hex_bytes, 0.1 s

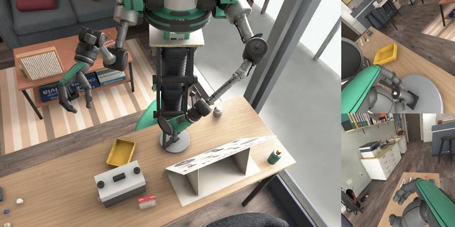R -248 613 472, 34 66 -67, -89 -1 -45, 27, tips 15 26 125, 24 67 126, 7 68 126, -10 40 66, -21 39 59. L 68 1026 652, -1 100 2, 98 0 19, 18, tips 15 -30 124, 24 -61 125, 6 -64 125, -10 -43 56, -22 -42 51. Base. Camera 1109, 4 80 60, 100 -4 0

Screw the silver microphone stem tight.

800800800800800800B658008008008008008008008008008008008008008008007FA8048017FD802A41F7A800800800800800800800800800800800800800800800800800800
